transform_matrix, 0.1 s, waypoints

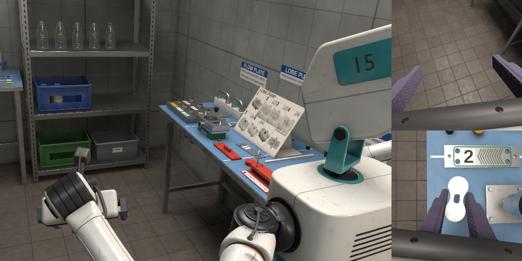R 409 -351 96, 40 -7 -91, -18 -98 0, 32. L 250 522 334, 70 -27 -66, -27 -96 10, 128. Base. Camera -475 680 833, 82 -45 -36, -45 -89 9
right matrix: 0.900 -0.175 0.399 0.409 -0.162 -0.985 -0.068 -0.351 0.404 -0.003 -0.915 0.096; gripper: 0.032
left matrix: 0.663 -0.270 0.698 0.250 -0.107 -0.957 -0.269 0.522 0.741 0.103 -0.664 0.334; gripper: 0.128
base: 0.000 0.000 0.000

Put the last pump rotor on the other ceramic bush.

right matrix: 0.899 -0.175 0.402 0.446 -0.161 -0.985 -0.068 -0.356 0.408 -0.003 -0.913 0.173; gripper: 0.015
left matrix: 0.663 -0.270 0.698 0.250 -0.107 -0.957 -0.269 0.524 0.741 0.104 -0.663 0.334
